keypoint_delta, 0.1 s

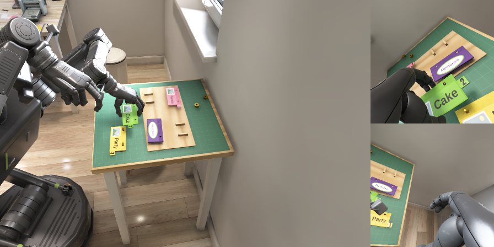R -268 500 575, 0 100 0, 99 0 -17, 74, tips 15 2 124, 23 92 126, 7 91 125, -10 41 66, -21 39 60. L -185 723 781, 1 100 1, -98 1 -19, 57, tips 16 -11 125, 24 -83 125, 6 -82 125, -10 -42 58, -22 -41 54. Base. Camera 1563, 4 70 71, 100 -6 0

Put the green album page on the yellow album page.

R499500500496499501505499499t500500500i500500500m500500500r500500500l500500500 L480500452514500502485501493t499494500i500502500m500503500r500500500l501501501 B500500500
